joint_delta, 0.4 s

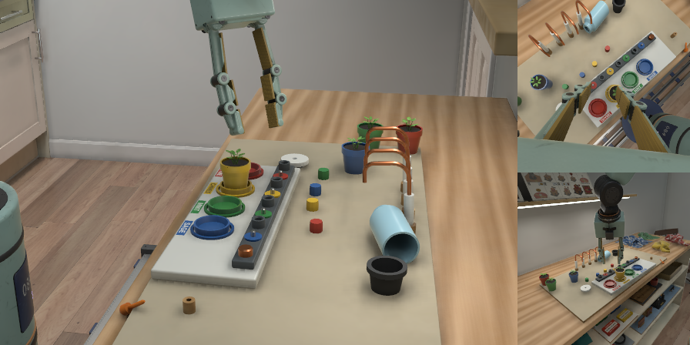R joints -11 12 133 -37 37 111, 555 -19 1012, 13 -34 -93, -93 -36 0, 65. Torso joints 31. Base. Camera 347 -1257 1412, 16 91 -37, 98 -17 -1

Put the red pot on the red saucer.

R479565394525525439500 B500500500
